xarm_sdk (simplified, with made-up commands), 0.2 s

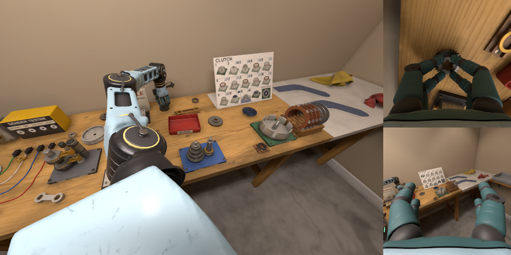R 335 -338 1349, 67 74 -7, 73 -68 -9, 112, tips 19 -66 131, 19 66 131, -19 66 131, -19 -66 131. L 286 739 908, 0 0 -100, 13 -99 0, 10, tips 19 13 130, 19 -12 130, -19 -11 130, -19 12 129. Base. Head 59 46. Camera 93 69 1395, 36 60 -72, 86 -51 0
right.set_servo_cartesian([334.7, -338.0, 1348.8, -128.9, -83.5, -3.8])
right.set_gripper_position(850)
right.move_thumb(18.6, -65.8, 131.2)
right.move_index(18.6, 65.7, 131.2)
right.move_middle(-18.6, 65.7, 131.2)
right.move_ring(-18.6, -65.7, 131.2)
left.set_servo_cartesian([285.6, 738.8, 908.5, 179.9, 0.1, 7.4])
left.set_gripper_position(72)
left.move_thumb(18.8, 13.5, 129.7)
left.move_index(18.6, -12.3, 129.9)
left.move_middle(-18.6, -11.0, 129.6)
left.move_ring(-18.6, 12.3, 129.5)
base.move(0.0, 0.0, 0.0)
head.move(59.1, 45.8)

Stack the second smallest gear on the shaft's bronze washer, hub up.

right.set_servo_cartesian([334.9, -337.6, 1348.9, -128.8, -83.5, -3.8])
left.set_servo_cartesian([285.7, 739.9, 915.6, 179.9, 0.1, 7.4])
left.set_gripper_position(0)
left.move_thumb(18.8, 6.5, 126.7)
left.move_index(18.6, 0.7, 124.9)
left.move_middle(-18.6, 1.0, 124.6)
left.move_ring(-18.6, 0.3, 124.5)
base.move(0.1, -0.1, 0.0)
